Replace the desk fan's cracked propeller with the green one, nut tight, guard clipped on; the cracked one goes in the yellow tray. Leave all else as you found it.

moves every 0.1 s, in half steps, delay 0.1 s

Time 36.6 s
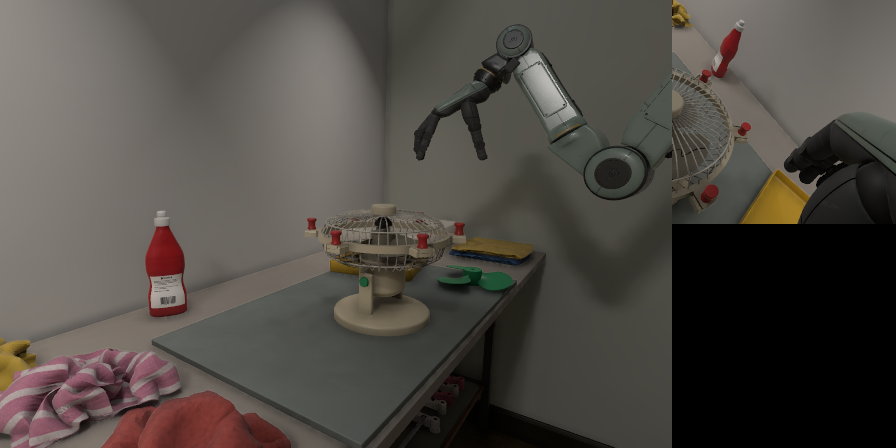C510 R564504486500600500405500530115t519487648i527625649m505626650r484626645e633512443

hold
Rm500498500
Ri497500500m500477498r500488501
Ri495500500m501448482r500451492
Ri493500499m502436455r502430465
Rm502454450r503441438
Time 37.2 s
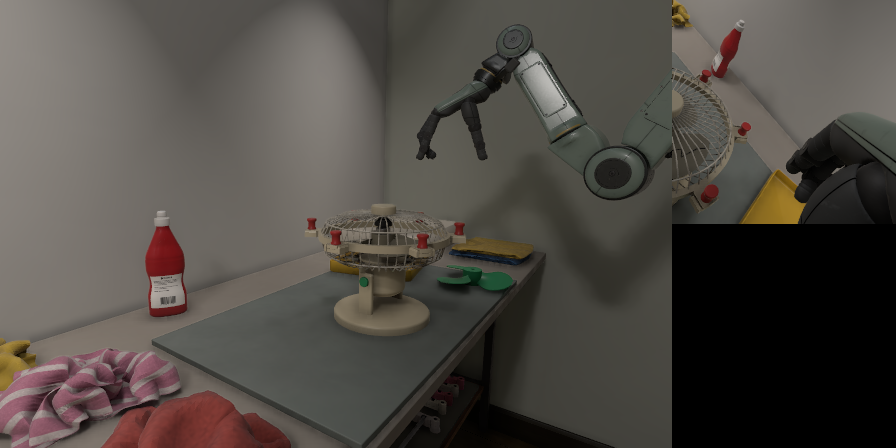C510 R564504486500600500405500530098t519487648i523624649m506585640r483591643e633512443

Rm502480465r504473445
Rm501496486
Rm500498492r500500491
Ri500501500m500500494
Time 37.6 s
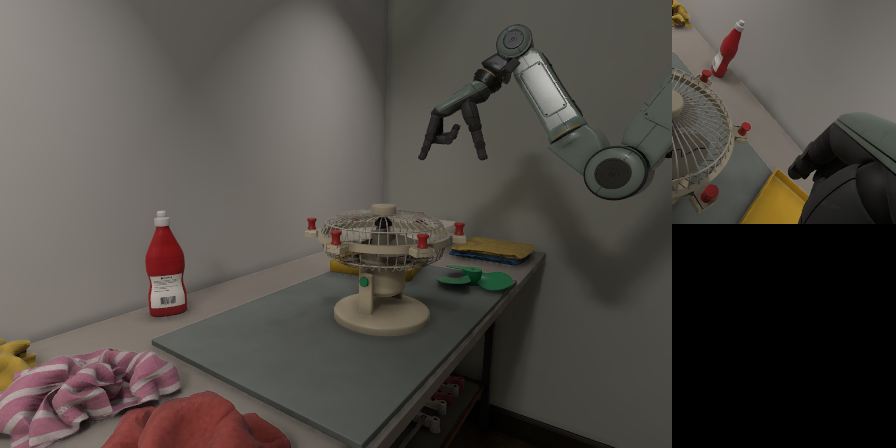C510 R564504486500600500405500530081t520487647i520621650m508553595r487548581e633512443

R496502486500502500500t500503501i500497500
R491504467500504500500t500507501i500494500
R482508440500508500500t500510501i500491500
R475512417500512500500t500511500i500490500
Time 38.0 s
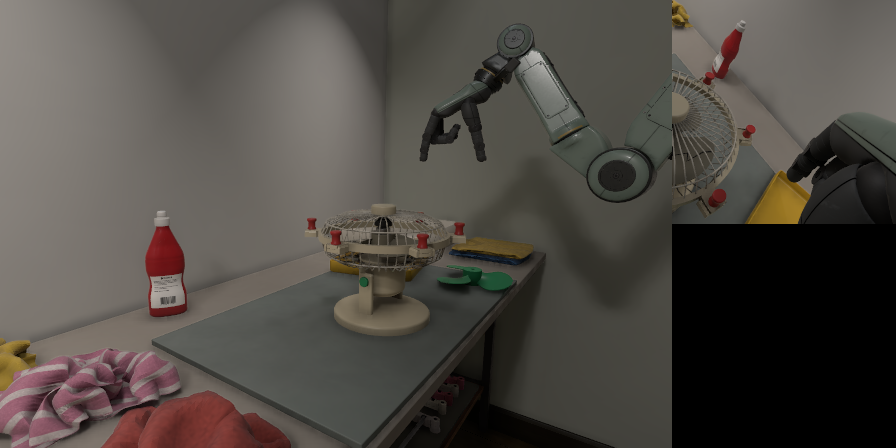C510 R563504481500600500406500533073t520492649i520615650m508553590r487548580e633513440

R470514403500516500500t500510500i500490500
R470514400500518500500t500510500i500490500
R470516400500520500500t500511500i500490500
R470516400500522500500t500511500i500489500
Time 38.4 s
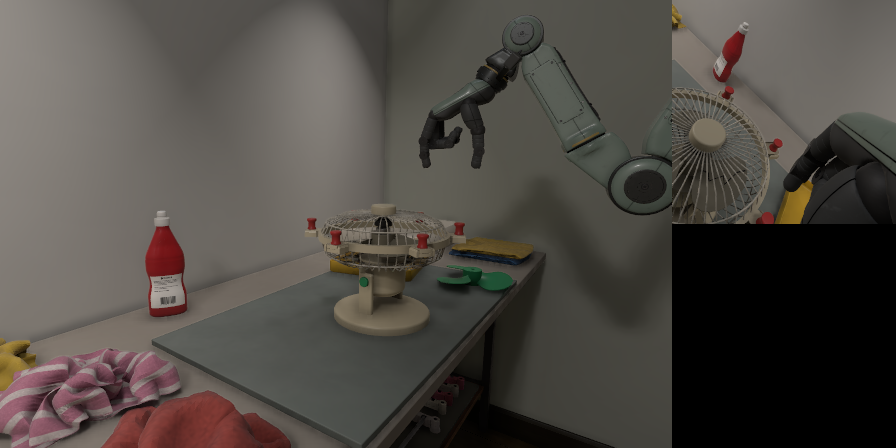C510 R557507460500600500410500545053t520505649i520603650m508553590r487548580e633517428

R468516400500522500500t500511500i500489500
R470516400500520500500t500510500i500489500
R470516400498520500500t500510500i500495500
R470514400498520500500t500509500i500495500
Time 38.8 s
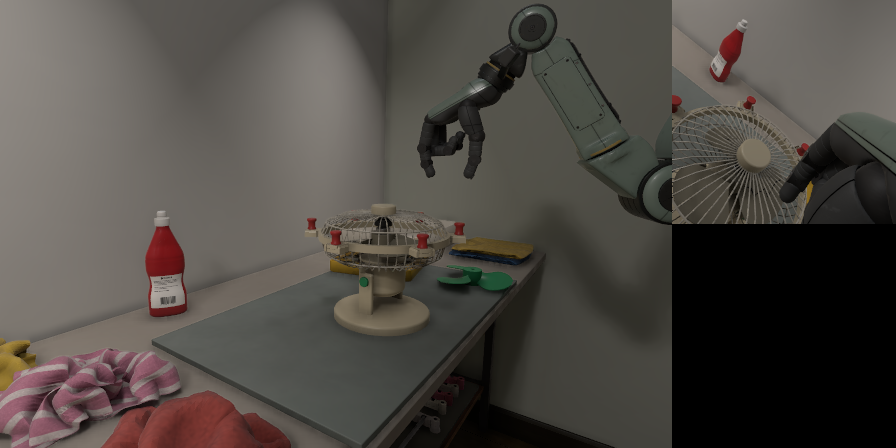C510 R550511438500600501419500559033t520519649i520589650m508553590r487548580e632519415

R470514401500518500500t500504499i500493499m500500499r500500499
R470514403500516500500t501518496i502478495m500500497r500500497
R474512415498512500500t499500500i499500500m500500501r500500501
R480510436498508500500t500502500i500500501m500500501r500500501
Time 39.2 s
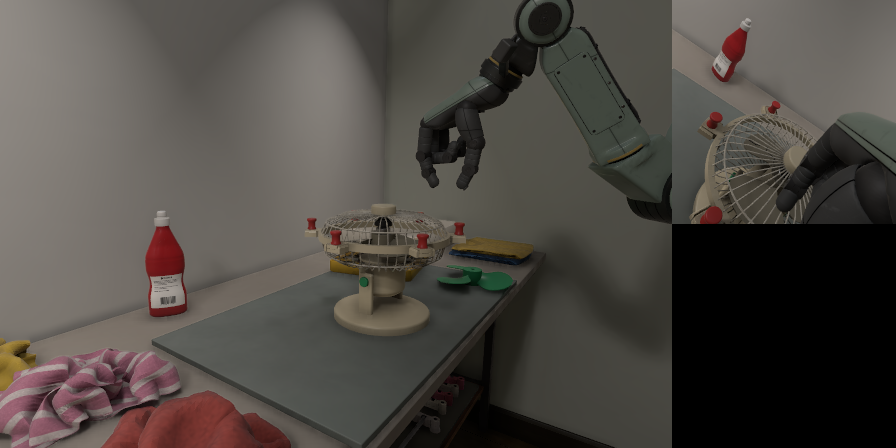C510 R543514416500600501428500570012t520532647i521575648m508552587r487548578e629518405

R488506463500504500500t499493502i498511502m500500502
R496502486t500497501
R500500498498500500500
hold
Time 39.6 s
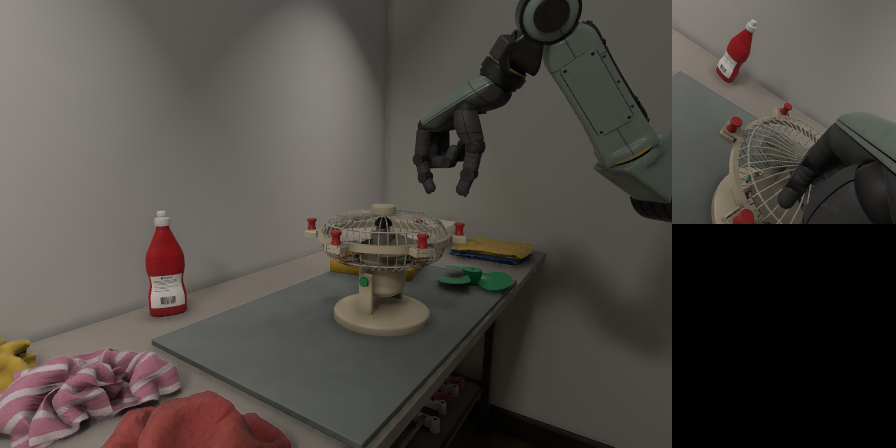C510 R541515409500600501430499572022t519527649i520585650m508552590r487548580e627517401

hold
R497510505498490500500
R488522512494474501500
R482530517492460503500
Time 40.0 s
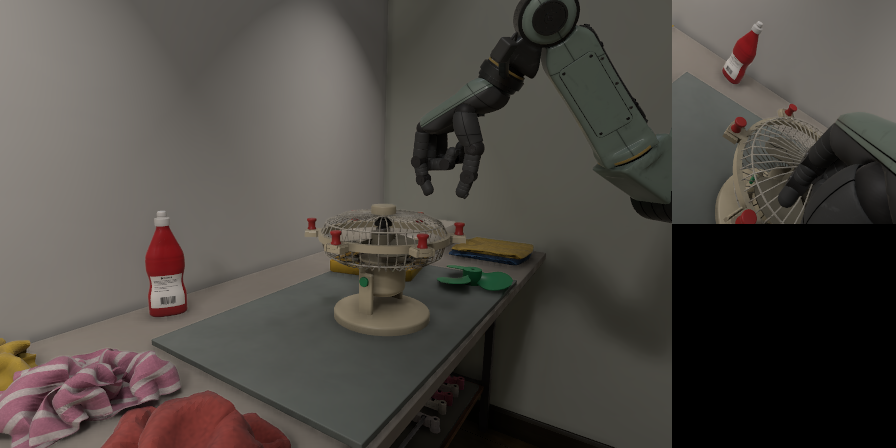C510 R540517410500600499426501568023t519526649i520585650m508552590r487548580e628517401

R483532519491450506500
R483534519489446506500
R482532517487446506500
R484538515487446506500
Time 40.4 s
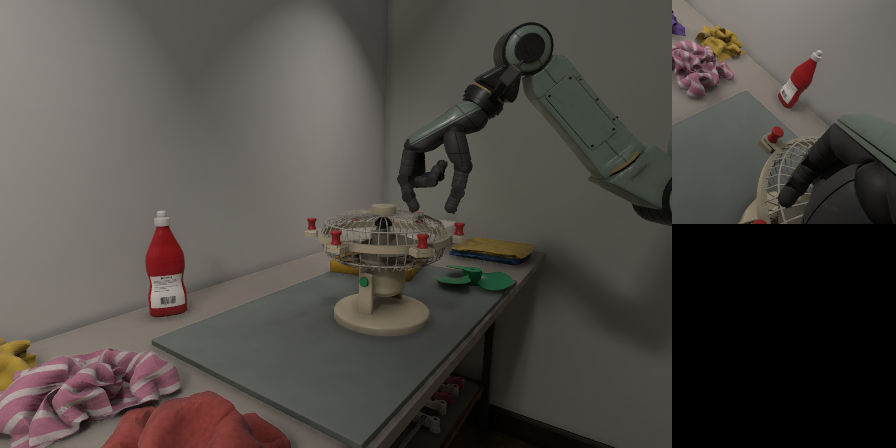C510 R536524413499600491407502536023t519526649i520585650m508552590r487548580e633519408

R488542512489446506500
R493542509491460506500
R497536505495480505500
R500526500
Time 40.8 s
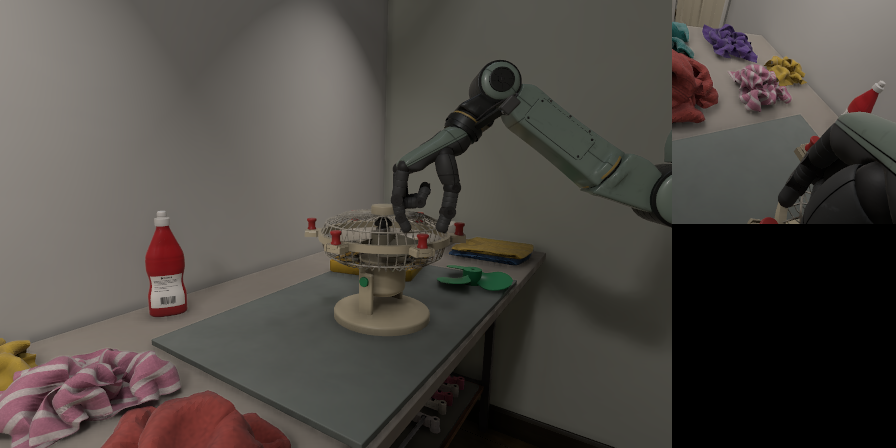C510 R534533415500599484400501503023t519526649i520585650m508552590r487548580e636520413

R500512500500498500500
hold
hold
Rt500502500
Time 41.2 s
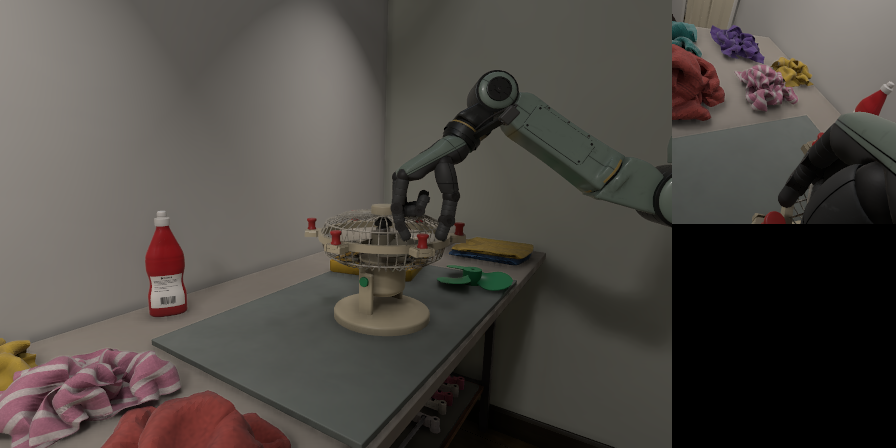C510 R534535415500599484400501501023t519526649i520585650m508552590r487548580e638521414

R501502496502502502500t500506500i500497500
R503504493504502501500t500506500i500496500
R501508496t500506500
R500510500t500505500i500496500
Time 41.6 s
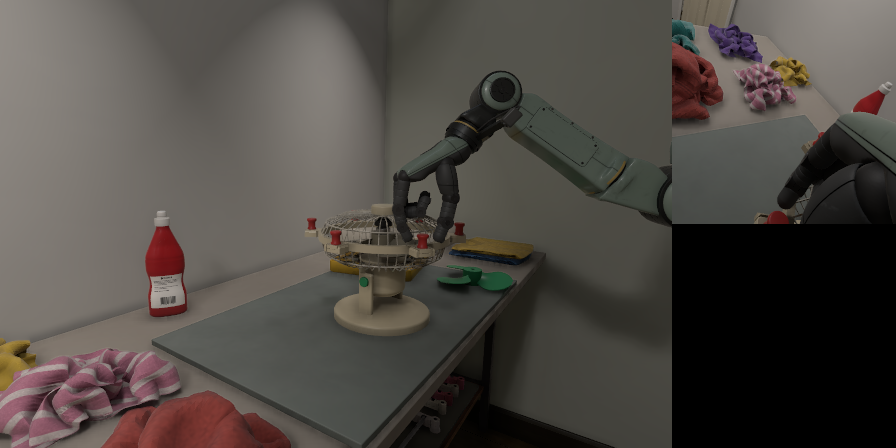C510 R534536415500599485400500502017t519532649i520583650m508552590r487548580e639521413

R500508500t500504500i500496500
R500504500498500500500t500504500i501496500
R500502500496500501500t500504500i501495500
R500500502494500501500t500504500
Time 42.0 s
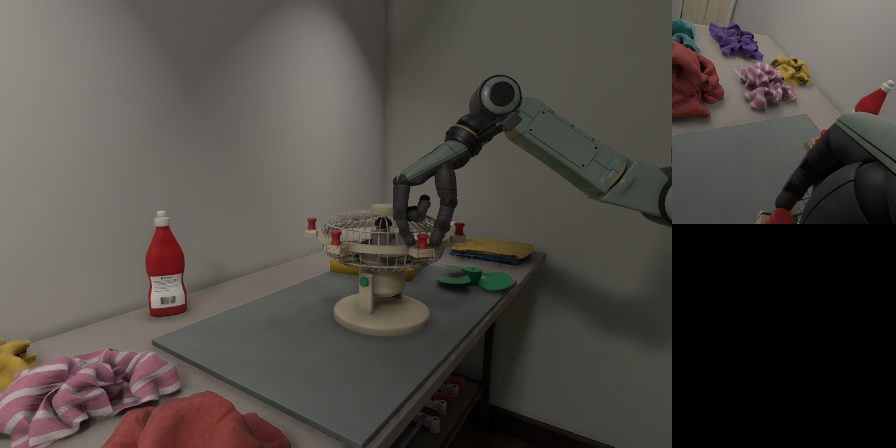C510 R534537415500599484400500502009t520537649i521578650m508552590r487548580e639521413

R500500502494500501500t500505500i500496500
R500502502494500499500t500505500i500496500
R500502502496500499500t500500499i500496500
R500500500496500501500i501495500
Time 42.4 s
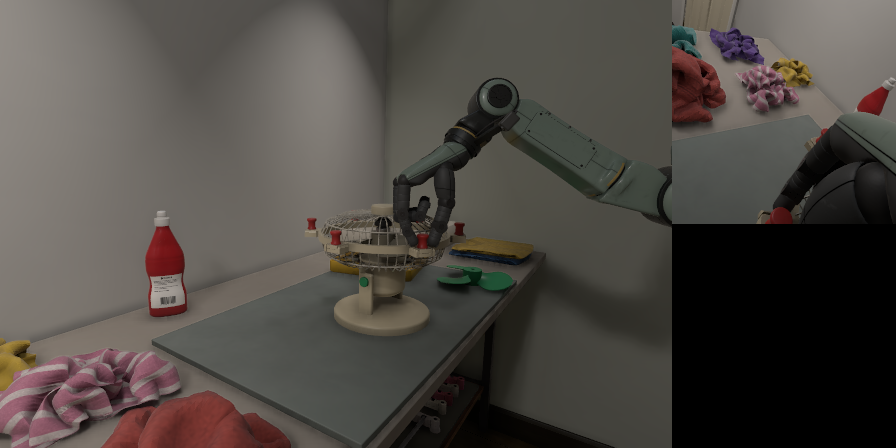C510 R534538415500598480400500502003t520541649i521574650m508552590r487548580e639521413

R500500500494500501500t500506499i500496499
R500500502494500499500t501516496i502489496m500500497r500500497
R500498502494500499500t502523493i503482493m500500496r500500496
R500498502494500501500t502522492i503481492
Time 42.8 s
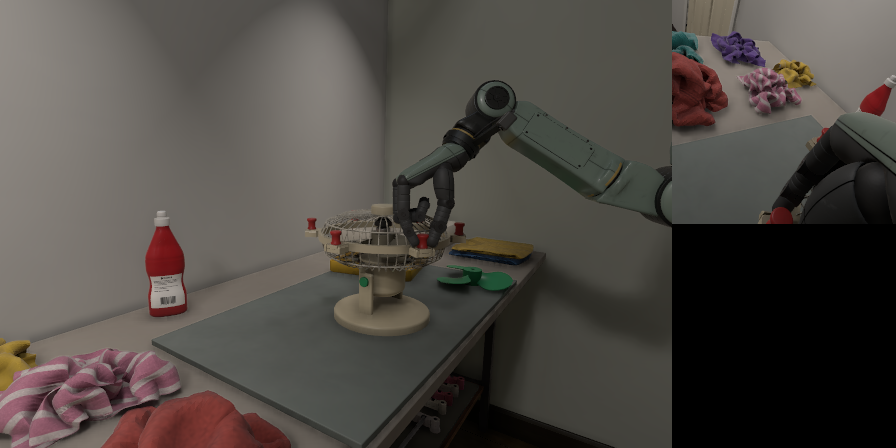C510 R534538415500597476400500502000t519543649i521572650m508553588r487548578e639521414

R500498502494500501500i503480492m500500496r500500497
R500498502492500501500i503481493m500500496r500500497
R499498504482500501500m500500496r500500497
R499500506472500500500m500500496r500501497
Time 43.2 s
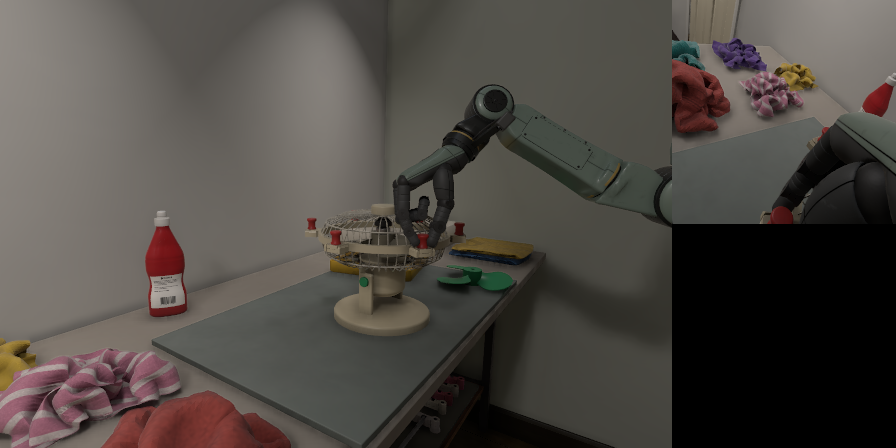C510 R534538415499595470400499502000t519544648i521571650m508553583r487548574e640521415

R499500506480500499500t503521493m500500496r500501497
hold
Rt504520493m500500497r500501497
hold
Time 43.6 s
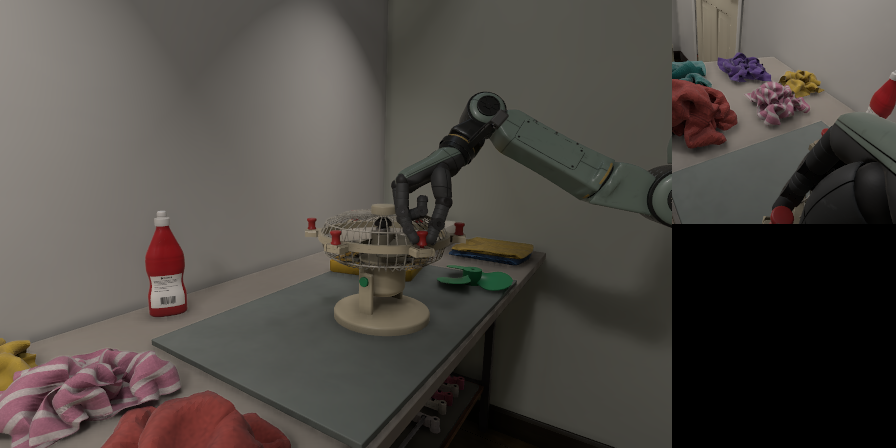C510 R534537415499592460400499501000t519544648i521571650m508553579r487549570e639521417

R502504500500502498500t503515495i503485495m500501498
R502502498512502498500t501505499i501495499m500500501r500500501
R501498494526500498500t499500500i500501500r500499502
R501496492528500500500t499499500
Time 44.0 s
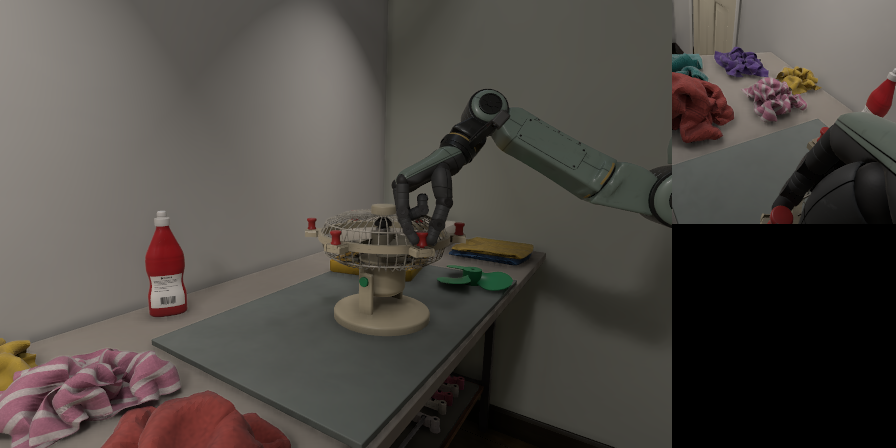C510 R534537415499594466400500502001t519543649i522572650m508553577r486550569e640521416

R499496494522500500500
R500498498516500499500t500499500i500500499
R500498498512500500500t500498500i499502500
R500488498508500501500t501491500i499507500m500500502r500500503
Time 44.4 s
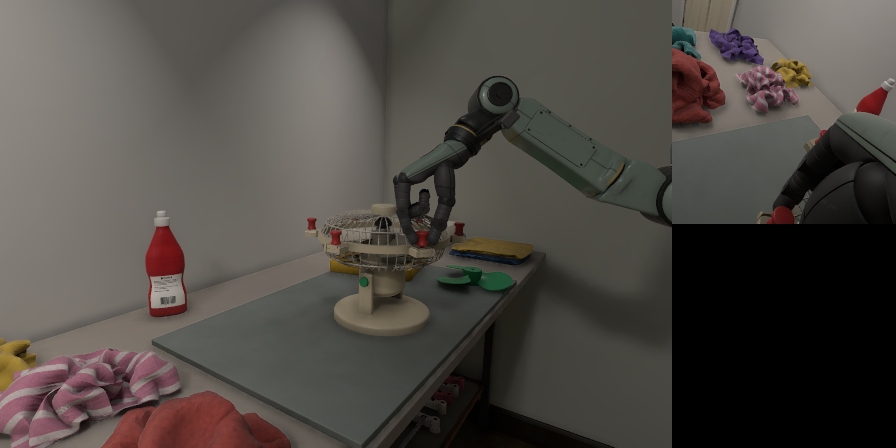C510 R534537415499598482400500502003t518541649i521574650m508553578r486549570e639521414

R500476498i499508500m500499506r500499506
R494464499500508500500i500505500m500500505r500499507
R484462499500516498500i500501500r500500505
R461474496500528500500i500498500m500500503r500500503
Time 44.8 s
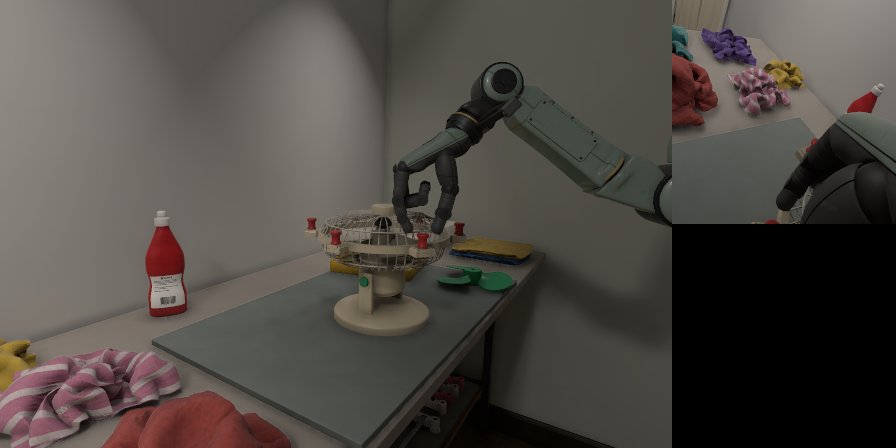C510 R533531415498599484400499506015t519533649i521581650m508552583r486548577e637520413

R437488496500538500500m500500503r500500502
R425496500500546500500i500499500
R422498504500552500500m500500503
R421500513500556502500
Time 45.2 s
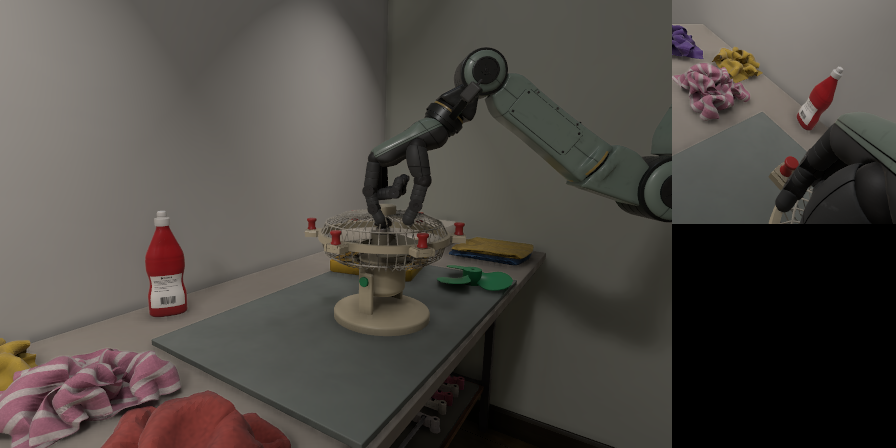C510 R519528414495599485407500536014t519533649i521580650m508552586r486548579e627517411

R425500522500556502500m499500503
R429502525502550502500
R435506527502542502500
R456522519502530500500
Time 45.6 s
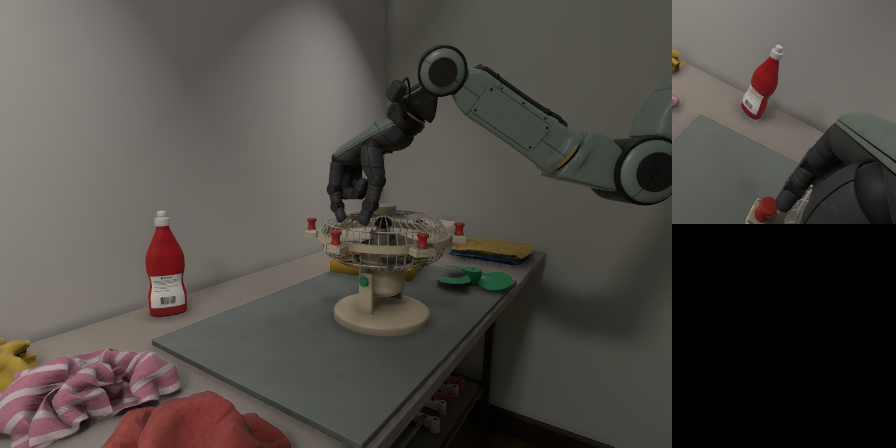C510 R503529419489599488427500569014t519533649i521580650m508552589r486548579e614510408

R480534511500520500500
R495536505500510502500
R500530500
R500518500
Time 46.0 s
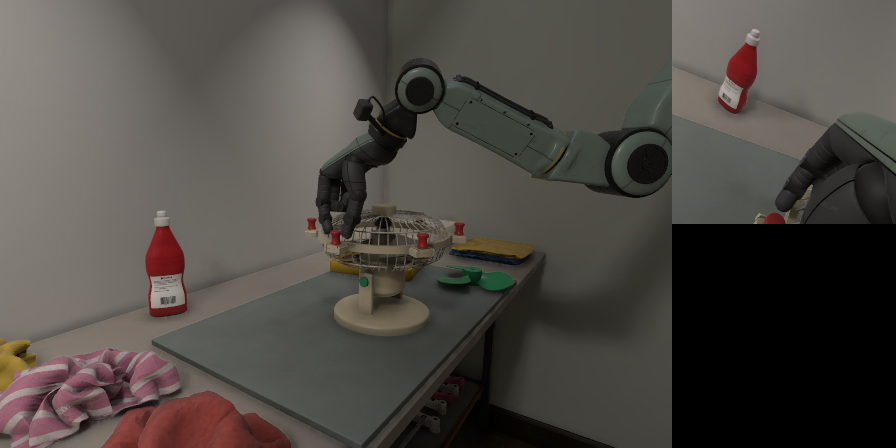C510 R498535421488599490437500578014t519533649i521580650m507552589r486548579e609507407

R500506500
hold
hold
R500504500502502498500t500504500i500498500
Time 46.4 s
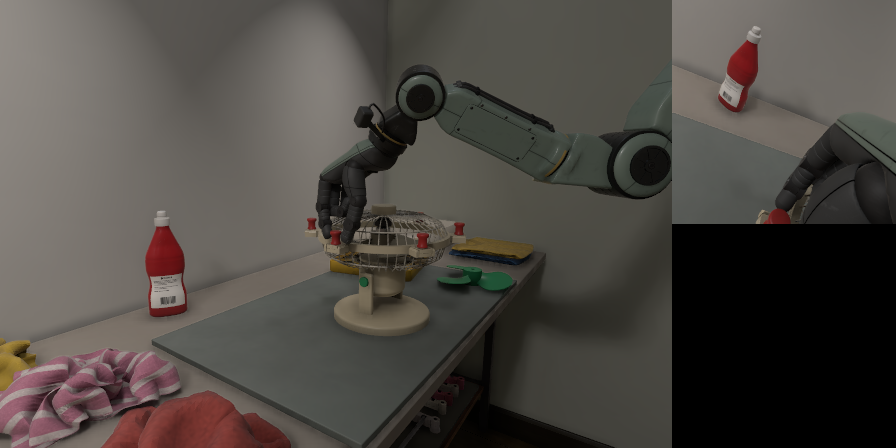C510 R498537421487599490437500577014t519533649i521580650m507552589r486548579e610507407

R500506500t500505500i500497500
R500504500498500500500t500505500i500496500
R500502502496500503500t500504500i500496500
R500500502497500505500t500504500i500496500
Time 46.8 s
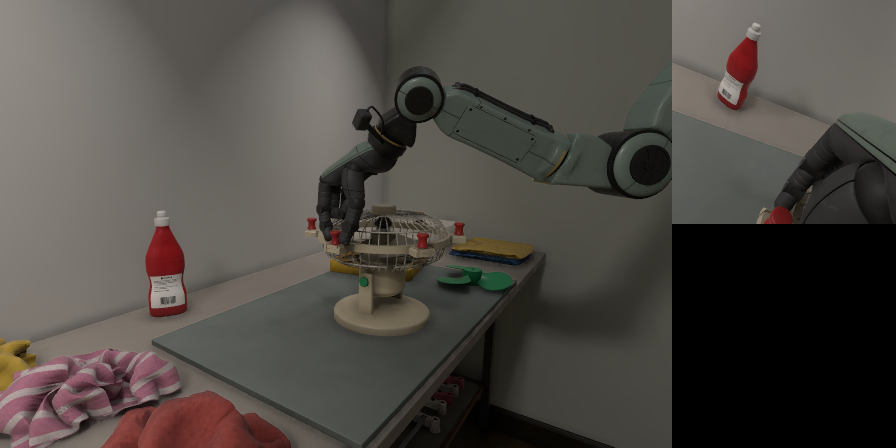C510 R498538421488599490437500578008t519537649i521577650m507552590r486548579e610507407

R502500500497500505500t500504500i500496500
R502500500497500505500t500504500i500496500
R500500502497500505500t500504500i500498500
R500500502497500505500t500503499i500497499
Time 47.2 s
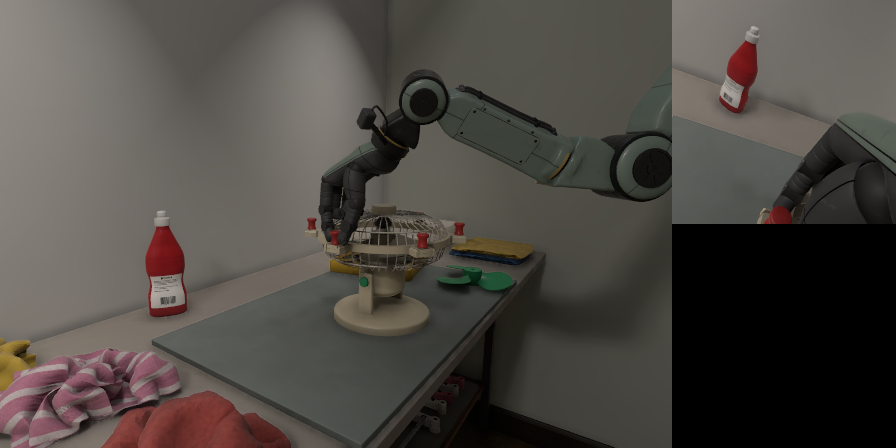C510 R498538421484598487437500578002t520541649i521573650m507552590r486548579e611508407

R500500502497500505500t501511496i502489496m500500497r500501498
R500500502497500505500t502519493i503482493m501500496r500500496
R500500502497500505500t502521492i503480493
R502498502497500505500m500500496r500500497
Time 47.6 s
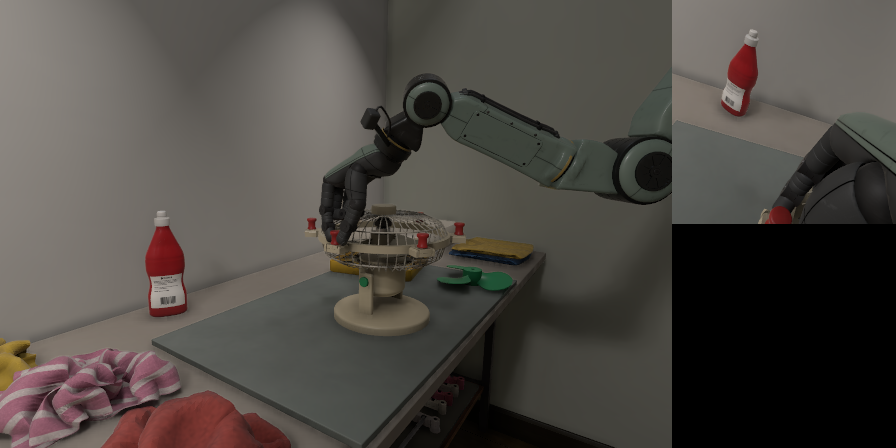C510 R498538421481597485437500578000t520543648i521571649m508552587r486549577e613510408

R502498502495500507500m500500496r500500497
R503500504486500514500t502519493m500500496r500500497
R505500503481500521500m500500496r500501497
R503500504486500516500m500500496r500501497
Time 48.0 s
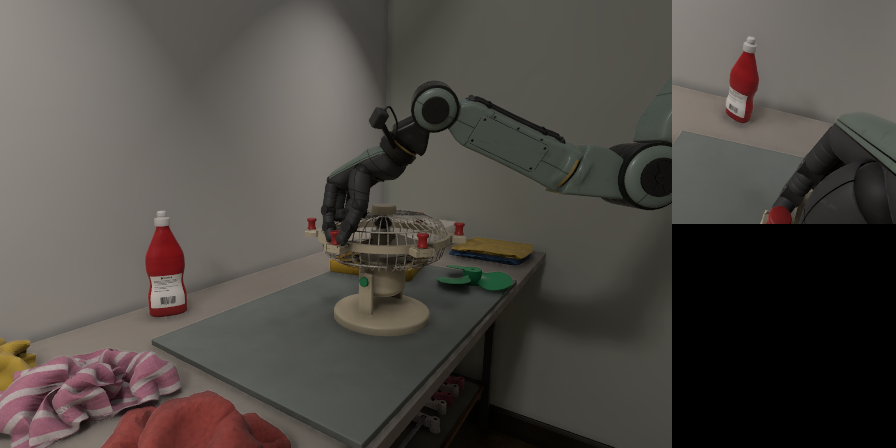C510 R498538422473594478437500578000t519543648i521571650m508553582r486548573e617512409

R502504502
Rm500500497r500501497
hold
R502506500500500498500t502515495i502486495m500501498
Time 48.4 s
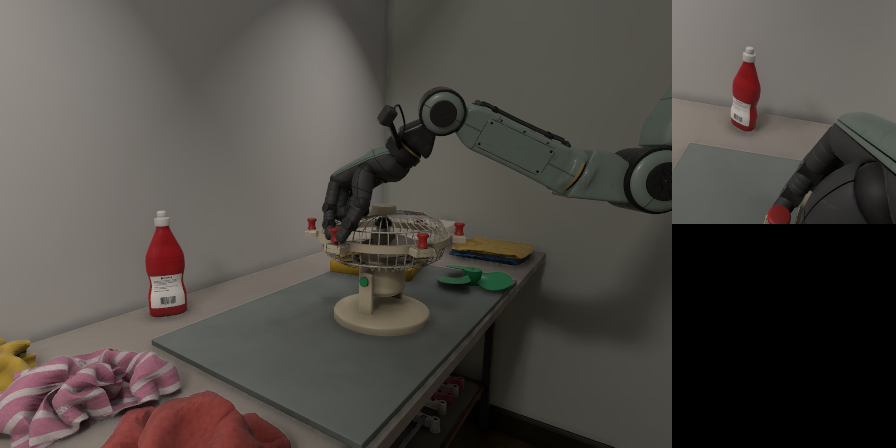C510 R498537422468591475437500578000t519543648i521571650m508553578r486550569e620514410

R500502498508500489500t501505499i501495499m500500501r500500501
R497500496517500477500t500499500i500501500r500499502
R495498495517500477500
R495496497514500484500t500499500
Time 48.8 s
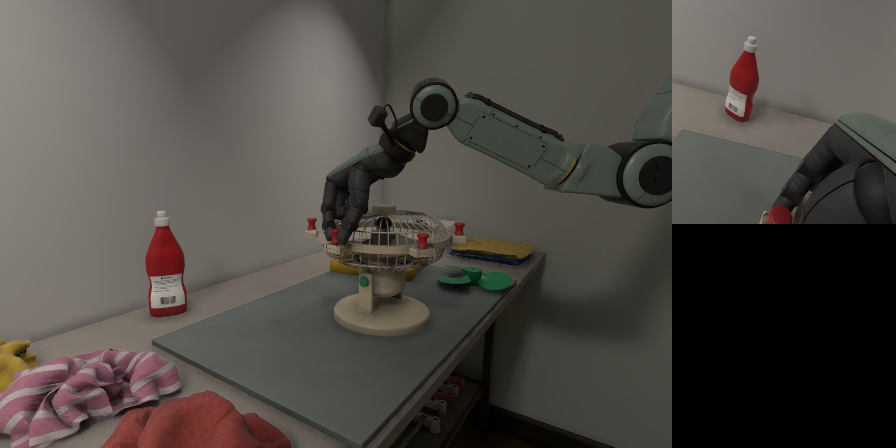C510 R498537422478596482437500578002t519542648i521573650m508553578r486550570e616511409

R497496496512500488500i500500499
R500494498509500491500t500498500i499503500
R500486498505500493500t501492500i499507500m500500502r500500503
R498478500502502498500t501492500i499508500m500499506r500499506
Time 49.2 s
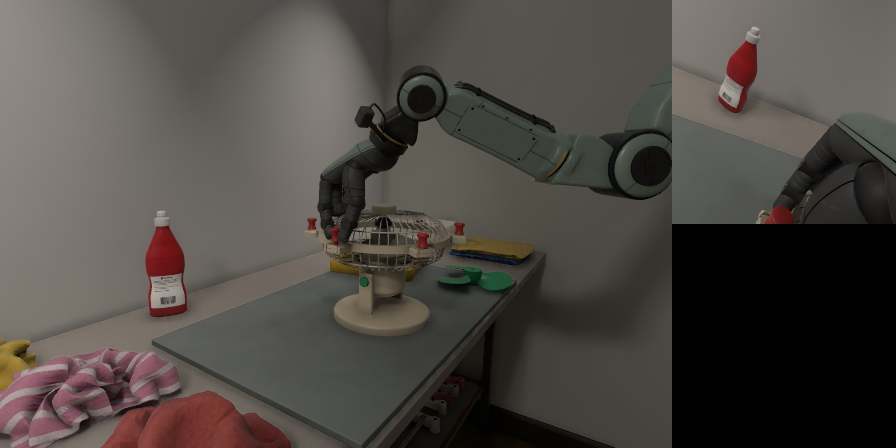C510 R498536421487599490437500578004t519540648i521574650m508553578r486549571e610508407

R495468505500508500500i499504500m500500505r500499507
R490460514500516500500t500498500
R479470532500528500500m500500503r500500503
R468490552500538500500i500499500
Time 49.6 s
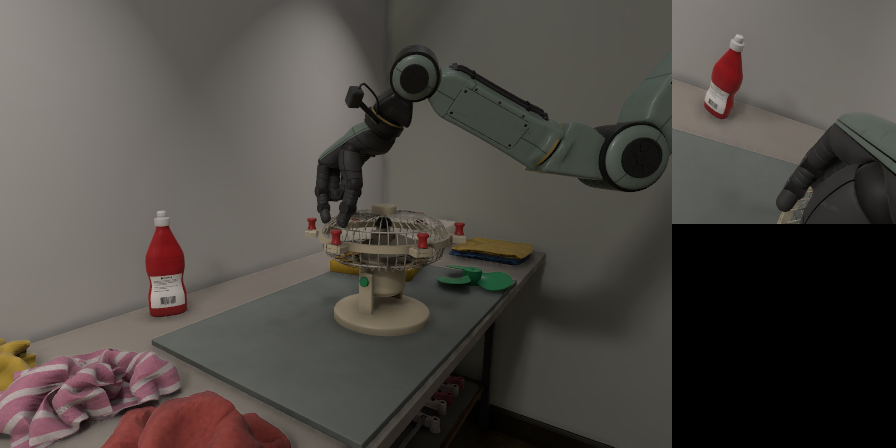C510 R497529424486599491444500583014t520533648i520580650m508552584r486548578e606505407

R464498565500546502500
R467498570500552502500m499500503
R474498575500556502500r500500501
R482498578500554502500m500500503
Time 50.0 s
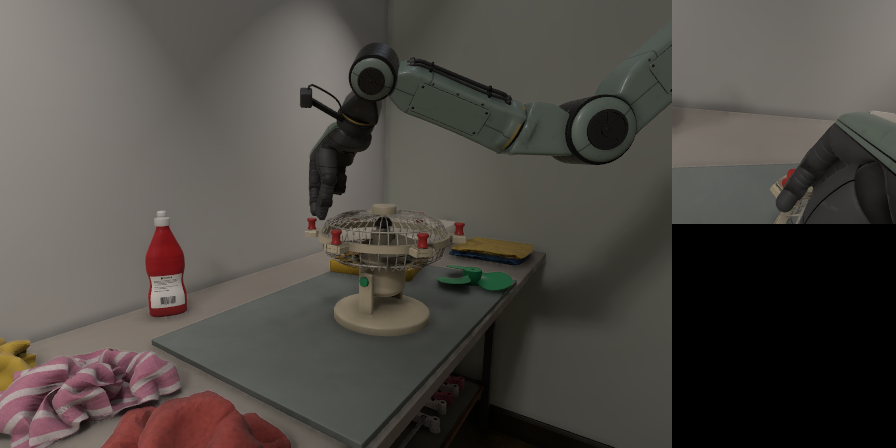C510 R489529438483598496478500598014t520533648i520580650m508552587r486548579e595495409

R488502575500548502500m500501502
R493506568500542502500
R495520545500530502500
R498532523502520502500
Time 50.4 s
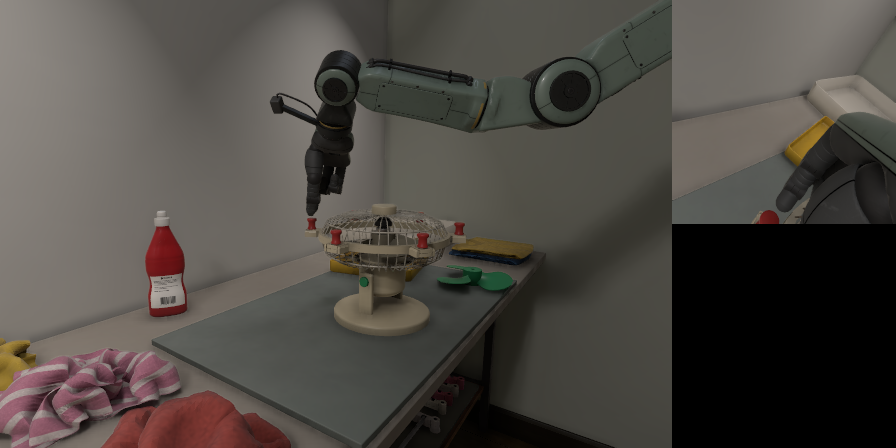C510 R486530454481598502513501599014t520533648i520580650m508552589r486548580e584481414

R501536506502510500500
R502528500
R500514500
R500504500
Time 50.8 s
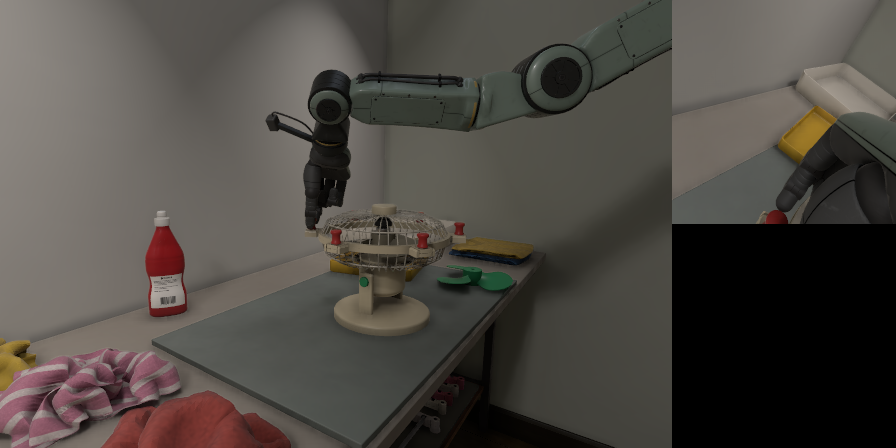C510 R486537456482598504519500598014t520533648i520580650m508552590r486548580e580476415

hold
hold
R498504498t500503500i500498500
R498506498t500504500i500496500
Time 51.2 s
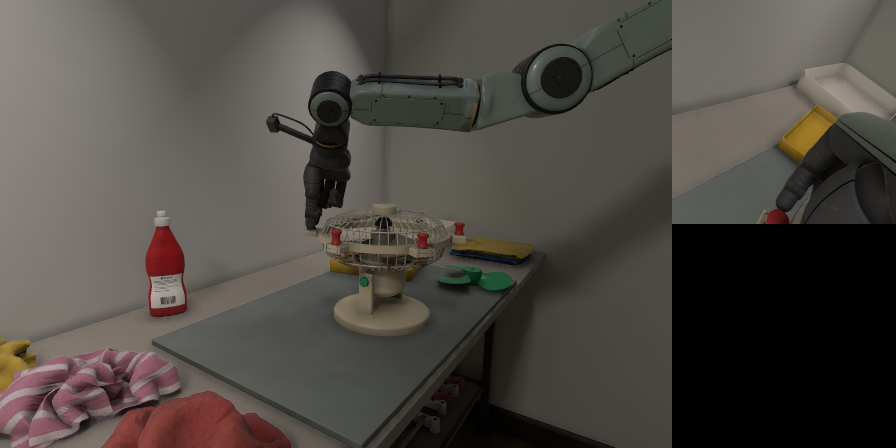C510 R486537456482598504519500598014t520533648i520580650m508552590r486548580e580476415

R500504498498498502500t500504500
R502500500499498504500t500503500i501496500
R502500500501500506500t500503500i501496500
R502500500501500506500t500503500i501496500
